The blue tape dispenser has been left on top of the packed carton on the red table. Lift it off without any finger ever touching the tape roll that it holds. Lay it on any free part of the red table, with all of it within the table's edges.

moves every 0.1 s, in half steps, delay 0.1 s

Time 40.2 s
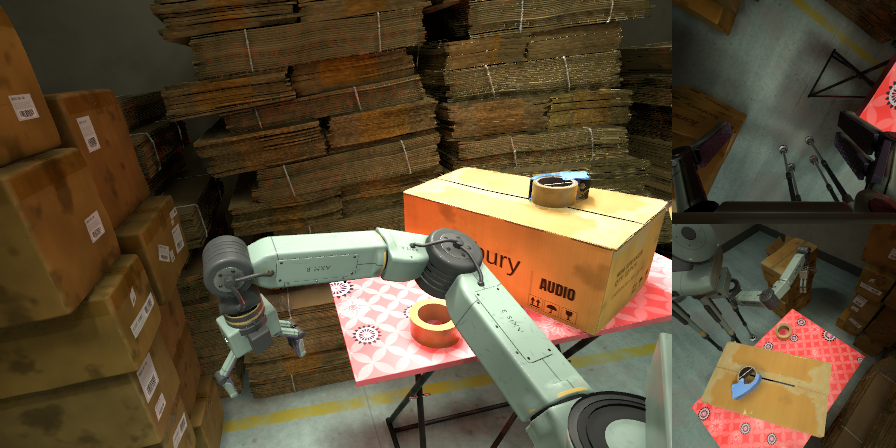C524 R457624377502599516580489560120e541585391

hold
R500494500
R500480500e500482500
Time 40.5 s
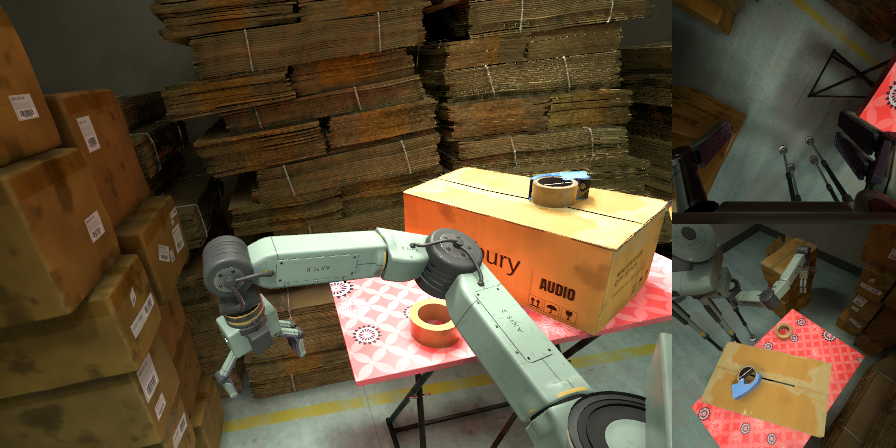C524 R457624377502599515580489560120e541585391

R500464500e500464500
R500452500e500454500
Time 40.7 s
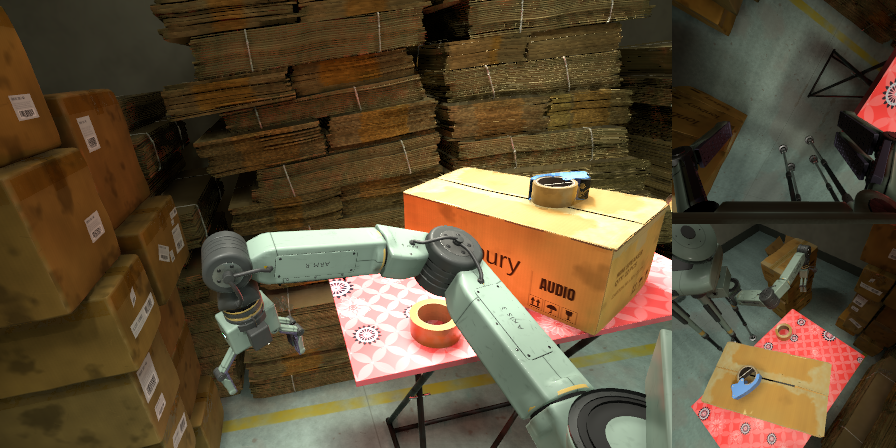C524 R457623377502599515580489560120e541584390

R500450500e499452498
R500454500e499454498
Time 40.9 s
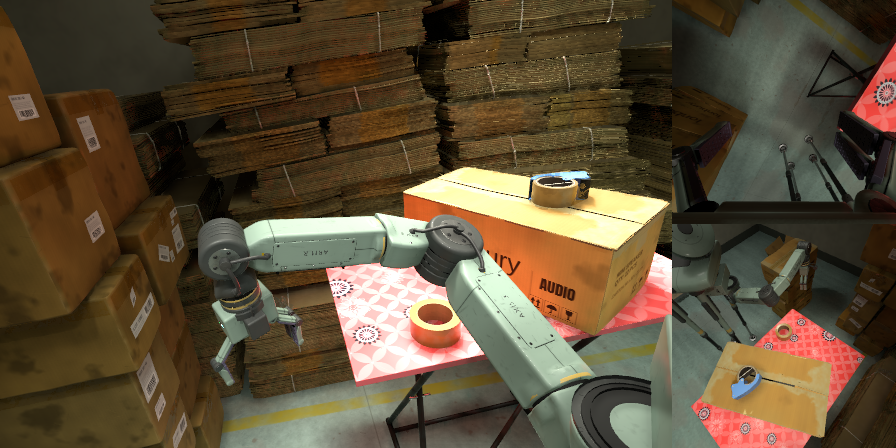C524 R457616377502599515580489559120e541579390

R500466500e501462502
R500482500e502476503
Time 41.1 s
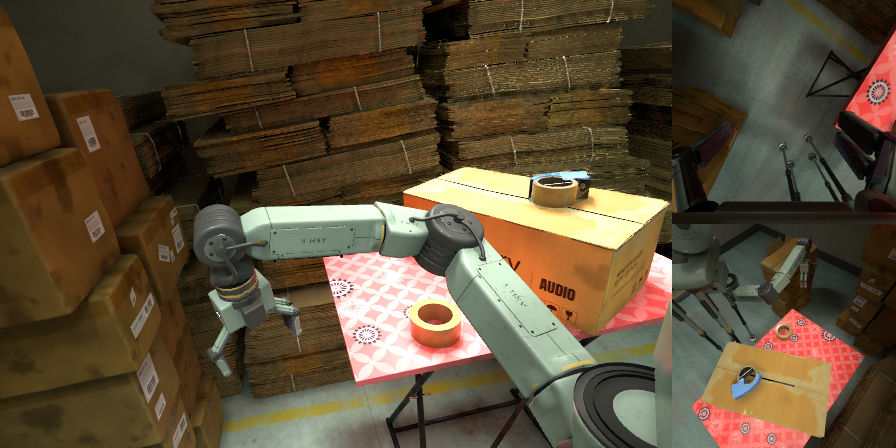C524 R457611377502599516580489560120e541574390

hold
hold
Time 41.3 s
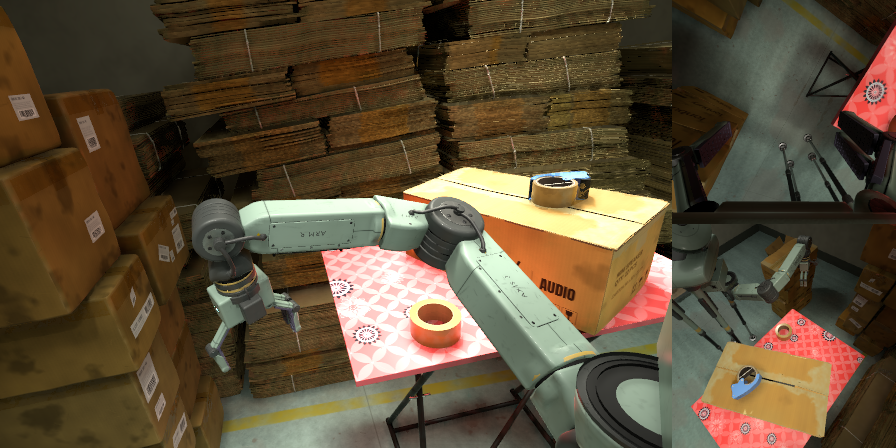C524 R457610377502599516580489560120e541571391

R500500500
hold
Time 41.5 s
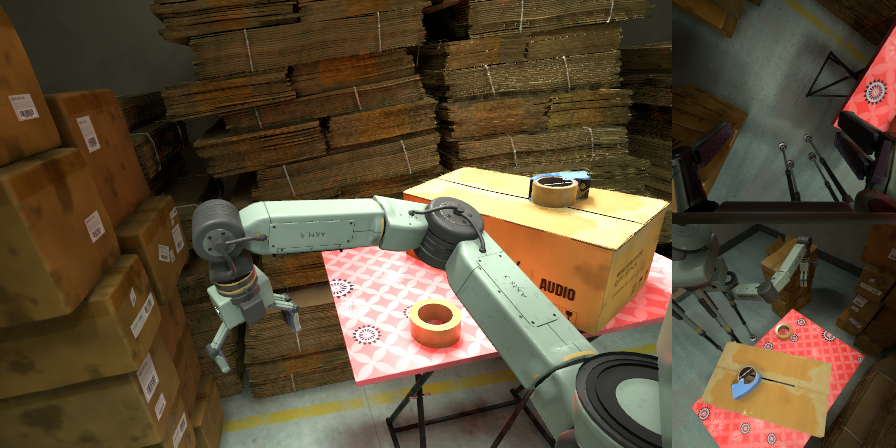C524 R457610377502599516580489560120e541571391

R500498500
R503486505501502506500
R507470512502506512500
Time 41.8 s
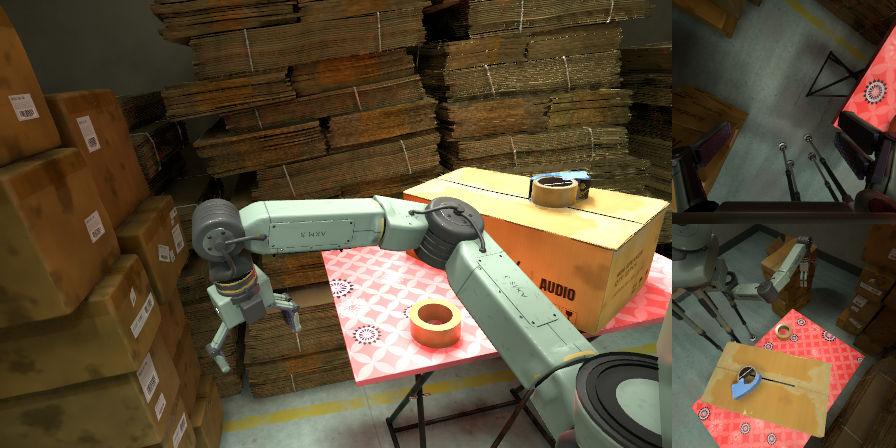C524 R457610377502599516580489560120e541571391

R514454524504512519500
R517442534506514522500
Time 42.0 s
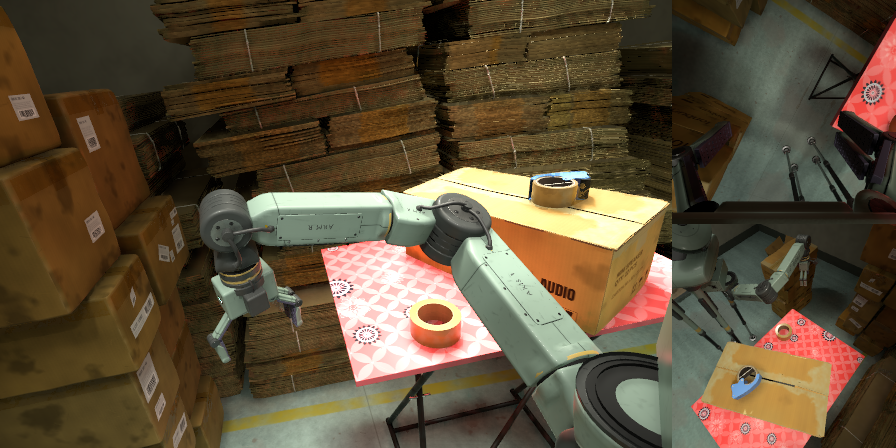C524 R458606379496599517582493557120e544570391

R527432549506518527500
R536426560507520528500
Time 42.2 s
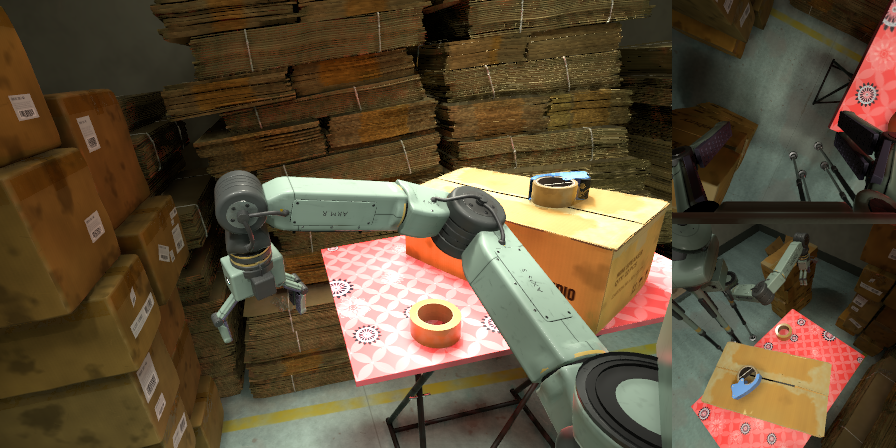C524 R460599383488597519585500552120e549567392

R543428568507522526500
R548432574509522525500
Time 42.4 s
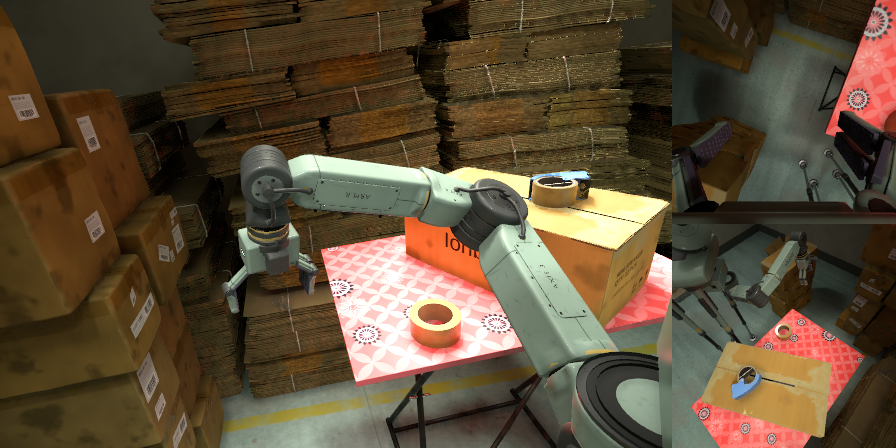C524 R465591390480595523589508545120e558565392

R555438577508522523500
R559446577508524518500e568500499
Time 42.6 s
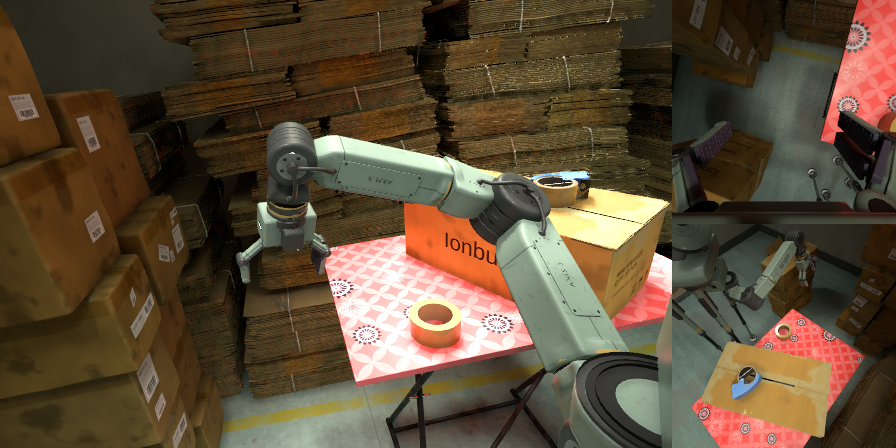C524 R470584398474592528591515538120e566564392

R565452578506524515500e564502496
R569458578507524512500e563502494
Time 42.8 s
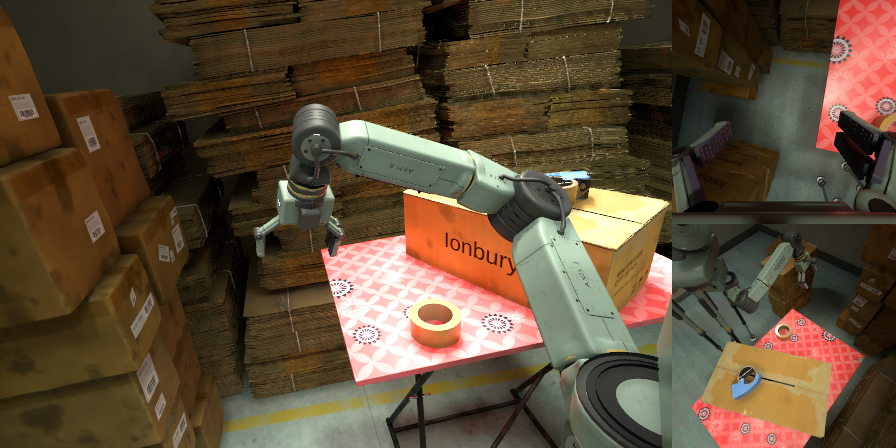C524 R477578406470590533593520530120e574564392

R576464579506526510500e560500492
R576470574506524506500e552500491
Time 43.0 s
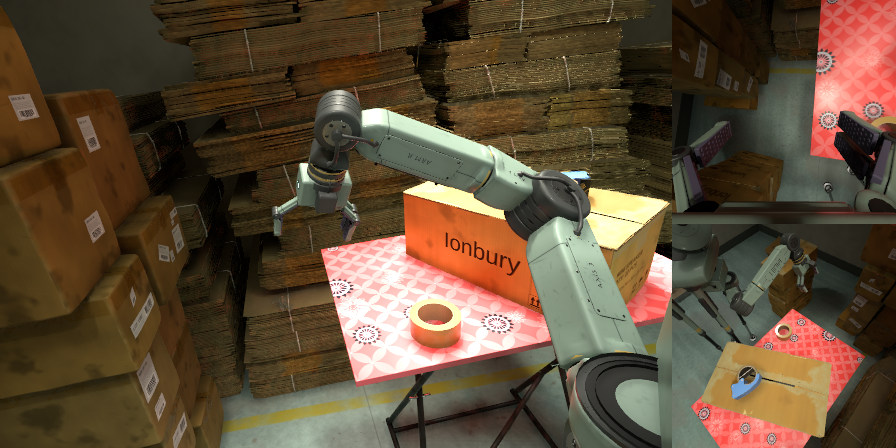C524 R484574415469587537595524522120e581564392

R579478575504524503500
R585482574501526502500
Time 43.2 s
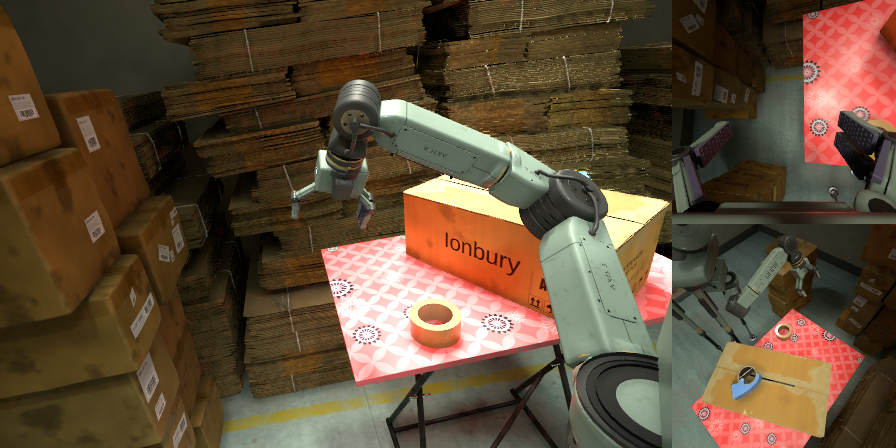C524 R493571423471586541596525514120e586564391

R588488570501526502500
R589492565501524502500e540512494
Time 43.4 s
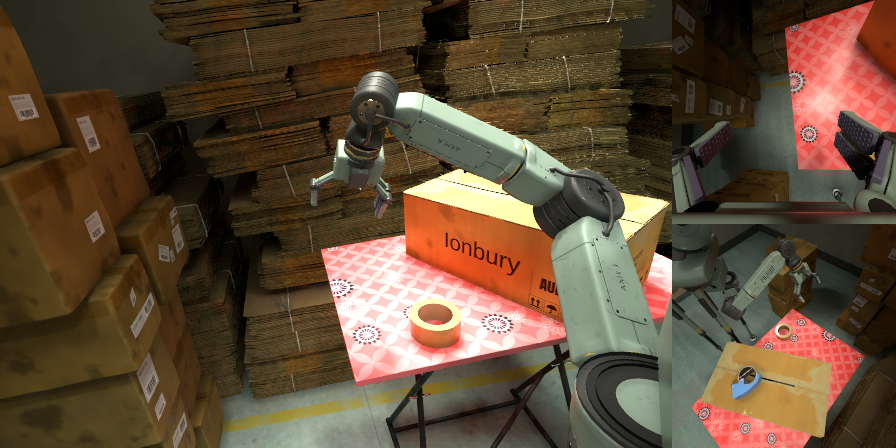C524 R502569431474586544596526505120e592564389

R591496564500524500500e537516496
R594500562502526499500e539512492
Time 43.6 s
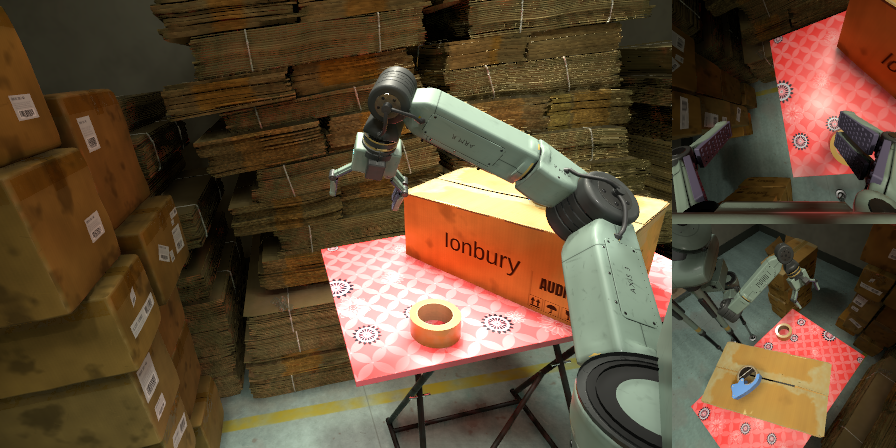C524 R512568438477586546596527496120e597566389

R597500558502526499500
R599500554501526502496
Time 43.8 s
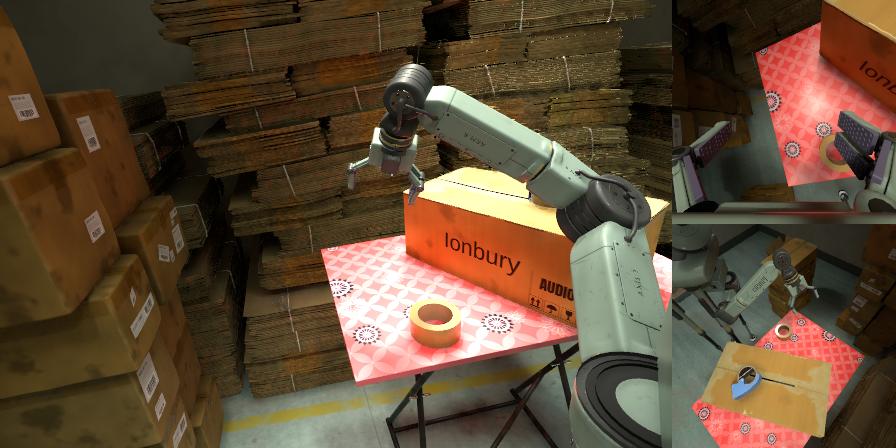C524 R522568444482586548595527487120e601567388

R601500553501526502500
R600500547501524502492
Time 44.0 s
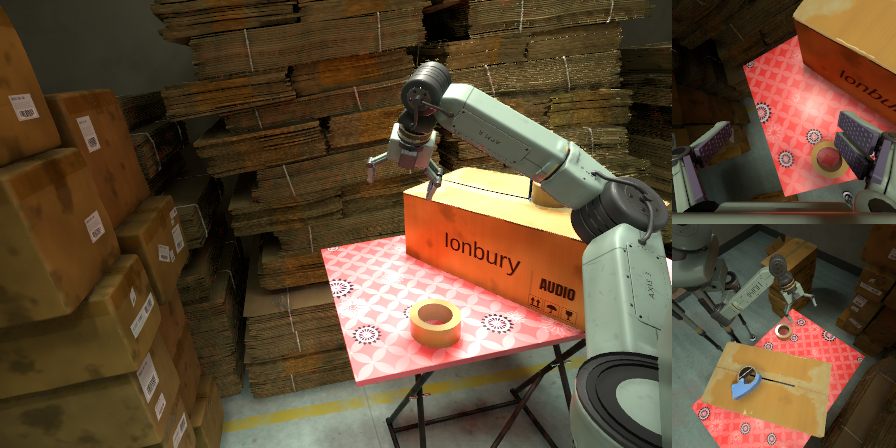C524 R533568450486586550594528478119e606568386

R603500545502524499500
R607500543500526500496
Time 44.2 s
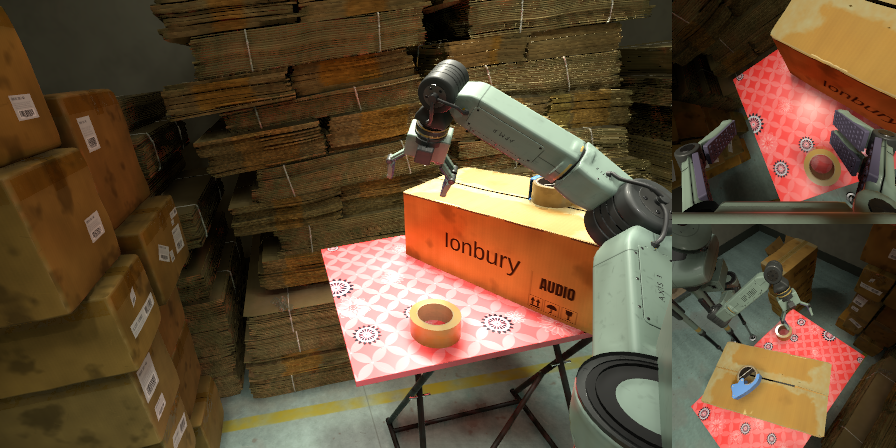C524 R541568454489585551592528472112e610569384

R607500539501526502500
R607500536501526502495
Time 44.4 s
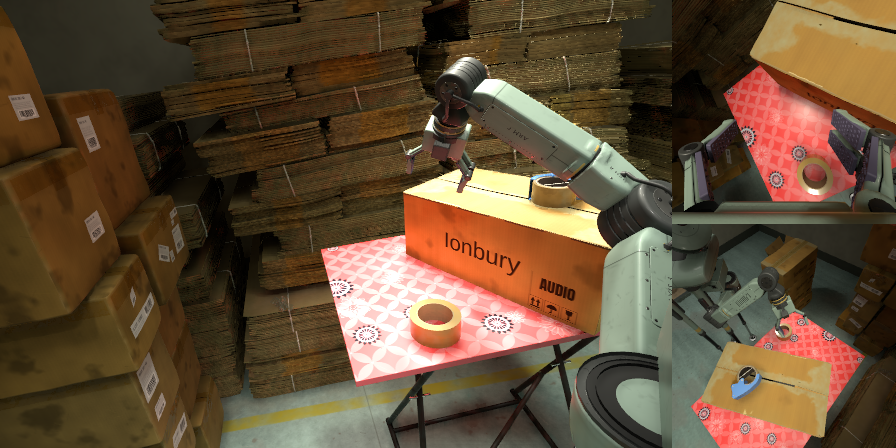C524 R555568460495585552588529462108e614569382

R607500532502526499500
R608500529501526497496
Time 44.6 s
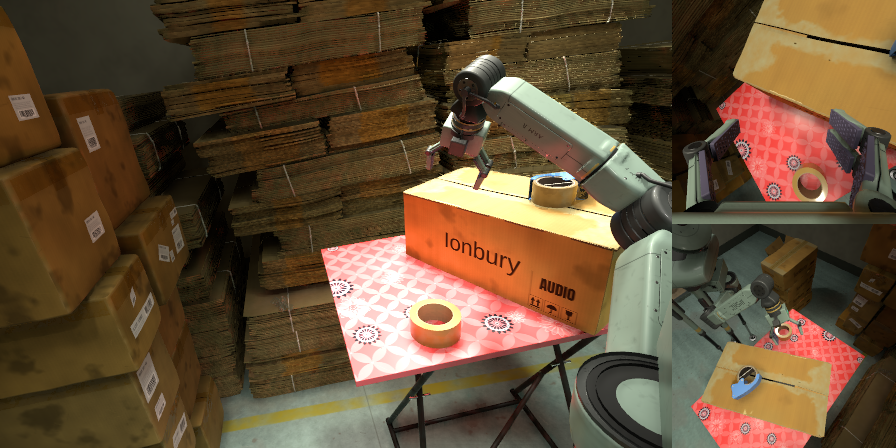C524 R567568463499585552584530454104e618569380

R607500523496526493500e512496489
R612500520491528489500e499498498
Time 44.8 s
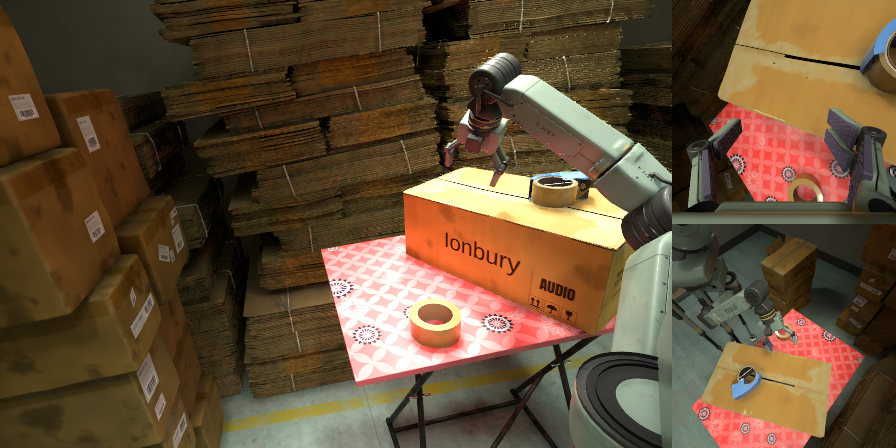C524 R579568466505585552579529446101e620569377

R610500516488530486500e488500507
R613500513487530485500e482498513
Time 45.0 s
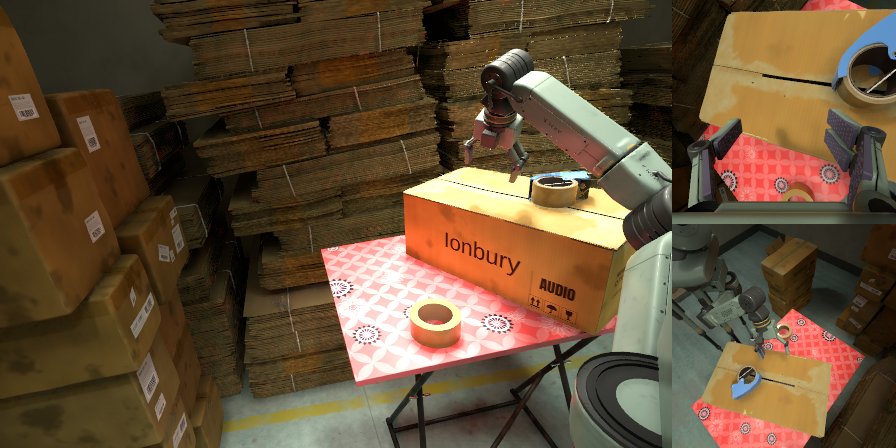C524 R591568468514587548574523437101e621569377

R612500508486530483500e478500517
R613502505486530483500e474500519
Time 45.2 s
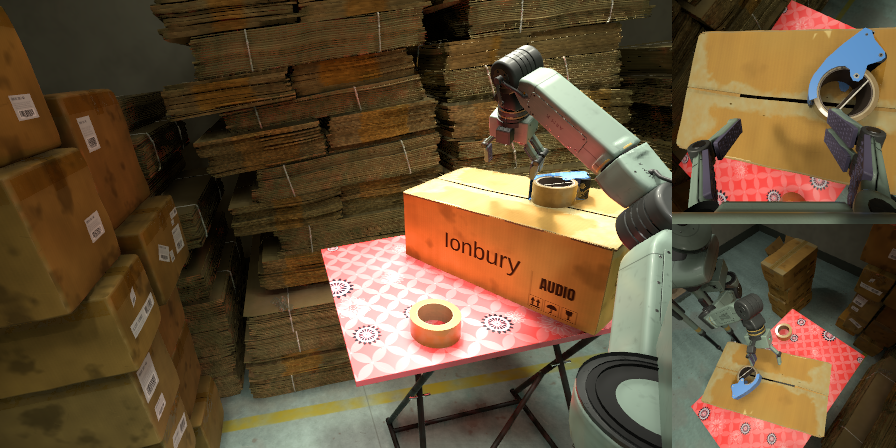C524 R603568470523588541568516428101e619569378

R607504502488530486500e476500518
R596506499489526488500e478498514
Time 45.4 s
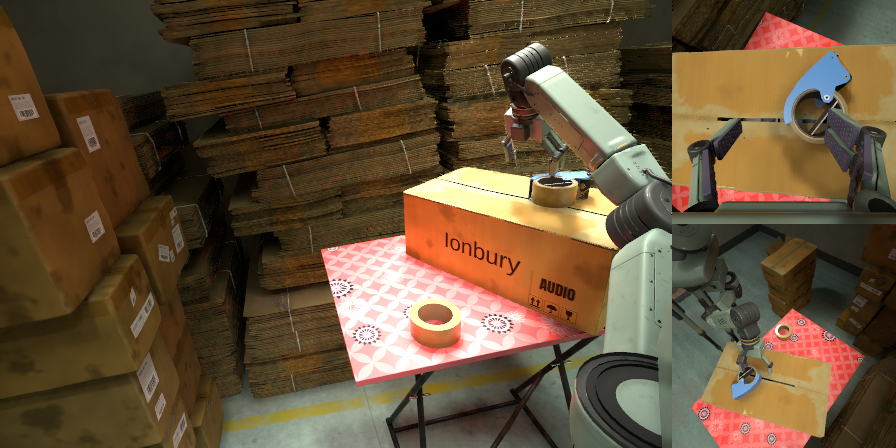C524 R615569470532589533560508420101e616569380

R583504497492522491500e484498512
R570504498494518494500e486500508
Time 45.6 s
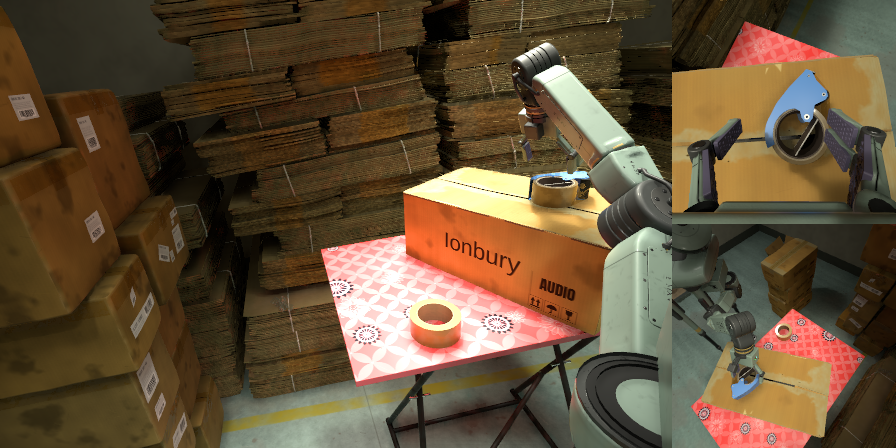C524 R625569470537589526553503415101e614569382

R555504496498514497500e492498507
R542502497501512497500e497502502
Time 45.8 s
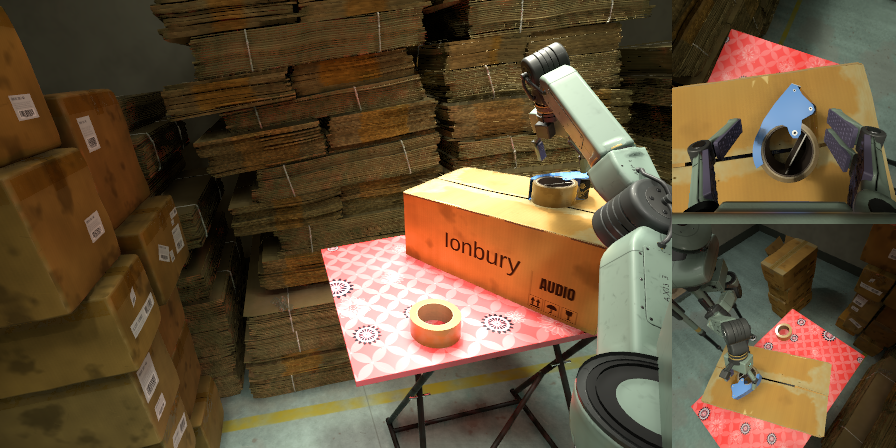C524 R632570469540589522547501412101e612569383

R526500497
hold
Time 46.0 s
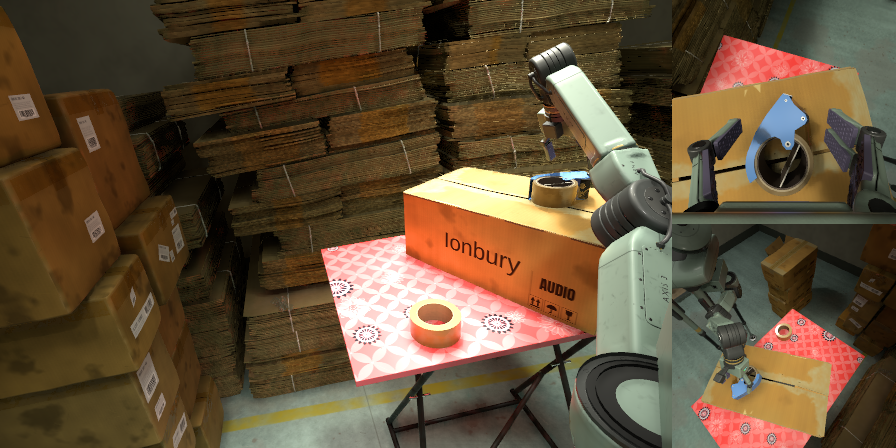C524 R636570469541589521544501410101e612569383

hold
hold
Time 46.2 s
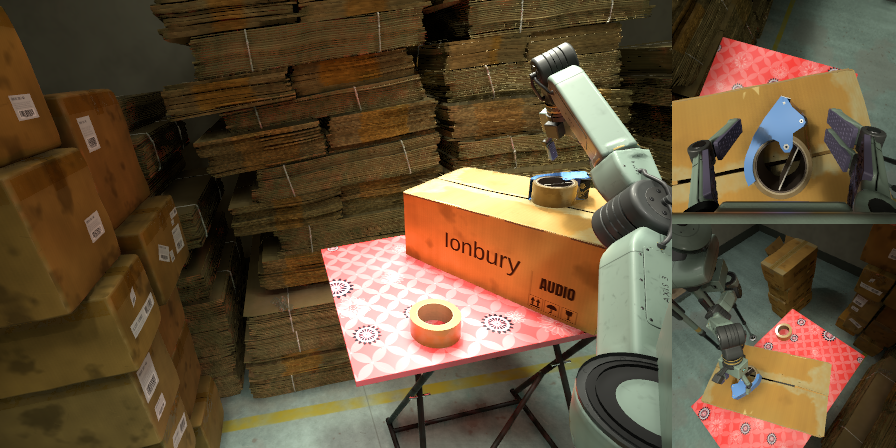C524 R637570469541589521544501410101e612569383

R504514503
R507528505
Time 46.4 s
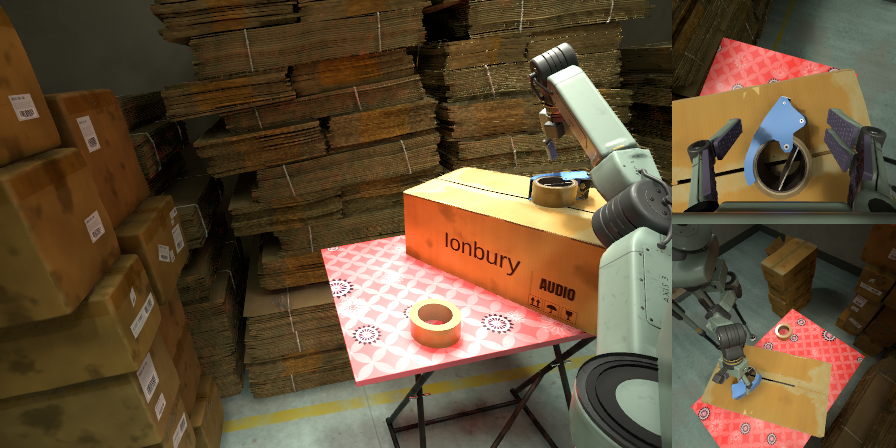C524 R637570469542588521544501410101e612569383

R510538506
R510540506
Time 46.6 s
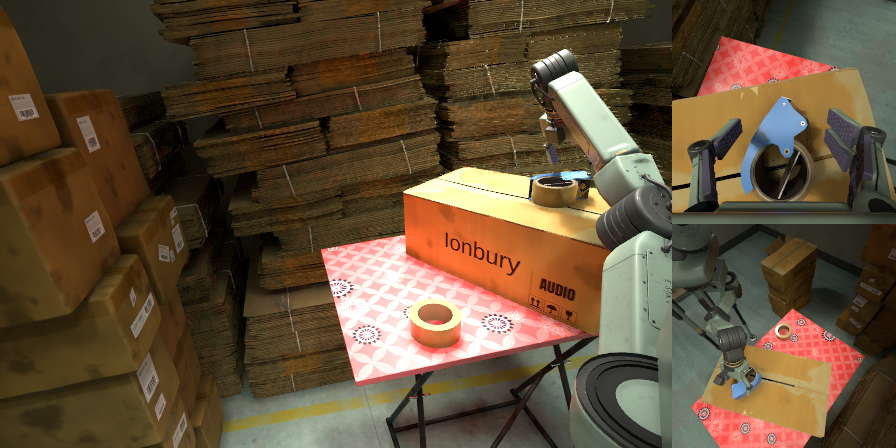C524 R638574470542588521544501410101e614571383

R509538504
R509532504
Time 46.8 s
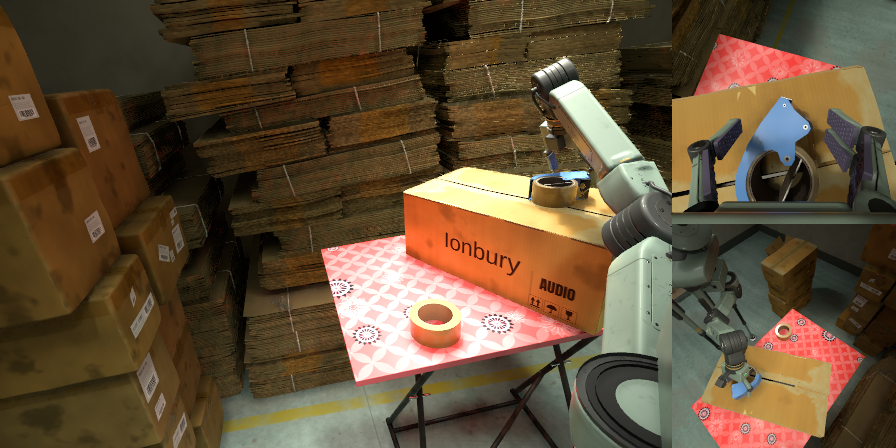C524 R639578470542588521544501410101e617574382

R506526503
R505518502
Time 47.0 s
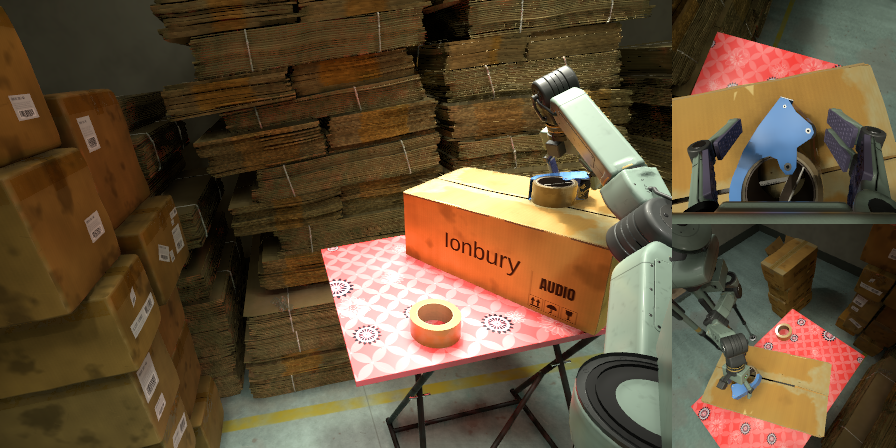C524 R640581470542588521544501410101e619577382

R503510501
hold
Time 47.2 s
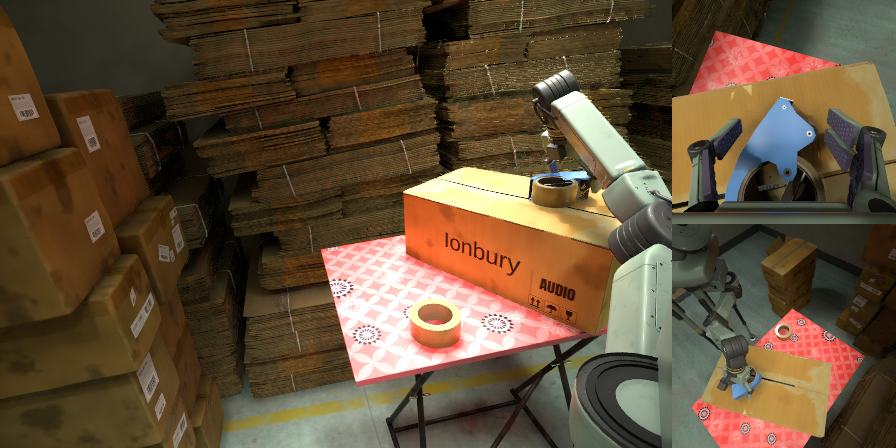C524 R640583471542588521544501410101e620578382

hold
R498498501500500500460
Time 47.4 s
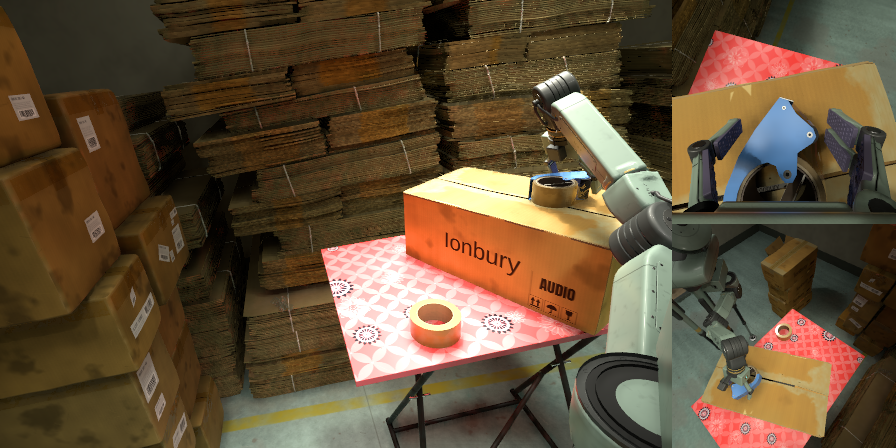C524 R640583471542588521544501410101e620579382

R498498501500500500460
R500500500500500500460
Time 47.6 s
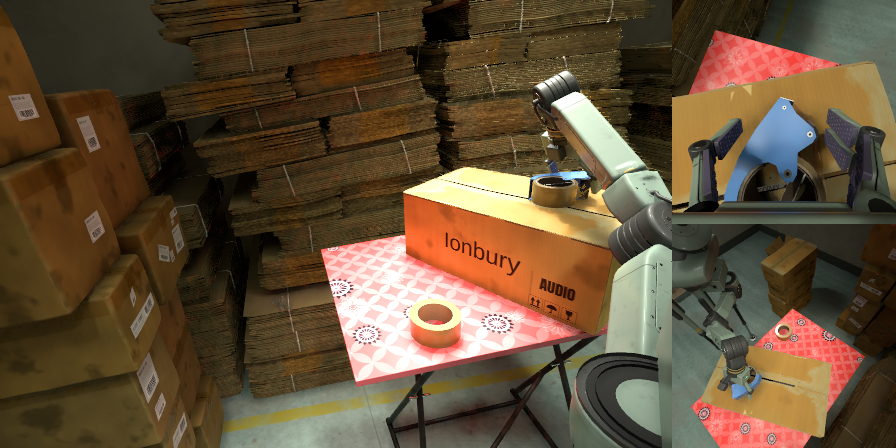C524 R640583471542588521544501410098e620578382

R502500499500500500460
R500500500500500500460
